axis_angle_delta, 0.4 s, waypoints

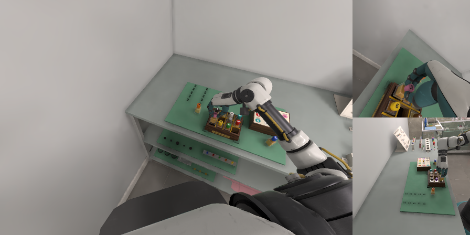R 420 -323 127, 2 1 -100, 67 74 2, 11, tips 15 34 124, 24 60 125, 6 61 125, -10 43 56, -22 42 51. Base. Camera 63 -26 674, 58 -16 -80, -28 -96 0

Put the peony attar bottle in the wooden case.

position: -0.1 0.0 -2.6; rotation: -0.09 -0.67 -0.74 0.6; gripper: 0.0; thumb: 0.1 1.1 -0.4; index: -0.2 -0.6 -0.2; middle: 0.0 -0.5 -0.2; ring: 0.0 0.0 0.0; little: 0.0 0.0 0.0
base: 0.0 0.0 0.0
